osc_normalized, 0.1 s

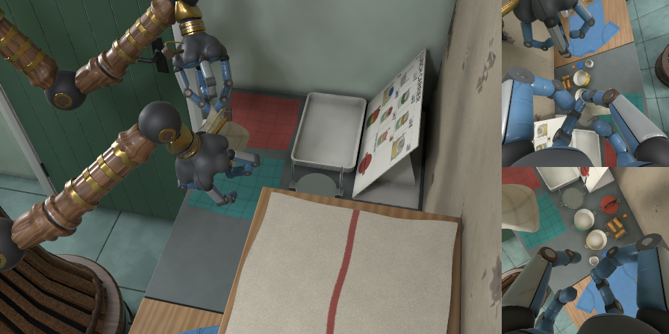R 789 -11 1170, 36 25 -90, 19 -96 -19, 32, tips 0 -24 177, 34 0 132, 0 27 179, -34 0 132. L 723 174 1230, 27 -62 -74, -91 -41 0, 0, tips 0 6 176, 34 0 132, -1 -10 177, -34 0 132. Base. Camera 999 -806 2155, -13 65 -75, 99 13 -6

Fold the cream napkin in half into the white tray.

[-0.029, -0.062, -0.007, -0.037, -0.044, 0.011, 0.67, 0.000, 0.000, 0.000, 0.000, 0.000, 0.000, 0.000, 0.000, 0.000, 0.000, 0.000, 0.000, 0.000, 0.000, 0.000, -0.001, 0.001, 0.012, 0.99, 0.000, 0.000, 0.000, 0.000, 0.000, 0.000, 0.000, 0.000, 0.000, 0.000, 0.000, 0.000, 0.000, 0.000, 0.000]
